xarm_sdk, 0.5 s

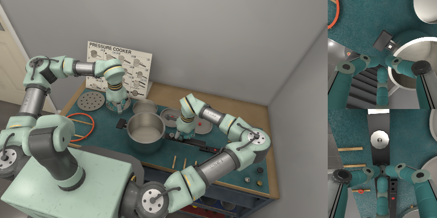R 441 -265 134, 0 -1 -100, 84 -55 1, 11, tips 0 -13 144, 12 7 145, -11 7 144. L 444 61 226, 0 0 -100, 89 -46 -1, 13, tips 0 15 147, 12 -7 146, -12 -7 146. Base. Camera -120 -245 976, 64 10 -76, 24 -97 7
right.set_servo_cartesian([441.4, -265.2, 134.0, 179.7, 0.2, 56.9])
right.set_gripper_position(67)
right.move_thumb(0.0, -13.0, 144.1)
right.move_index(12.4, 7.1, 144.6)
right.move_middle(-11.5, 6.9, 144.4)
left.set_servo_cartesian([443.9, 61.3, 226.3, -179.7, 0.0, 62.4])
left.set_gripper_position(75)
left.move_thumb(0.0, 14.5, 146.5)
left.move_index(12.0, -7.2, 146.4)
left.move_middle(-12.4, -7.0, 146.4)
base.move(0.0, 0.0, 0.0)

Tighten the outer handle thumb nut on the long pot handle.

right.set_servo_cartesian([441.9, -264.3, 131.5, 180.0, -0.4, -12.2])
right.set_gripper_position(72)
right.move_thumb(0.0, 7.1, 131.1)
right.move_index(-14.6, -8.9, 123.6)
right.move_middle(15.6, -8.2, 123.3)
left.set_servo_cartesian([443.9, 61.4, 226.4, -179.7, 0.0, 62.4])
left.set_gripper_position(76)
left.move_thumb(0.0, 14.1, 146.7)
left.move_index(12.2, -7.5, 146.5)
left.move_middle(-12.8, -7.0, 146.6)
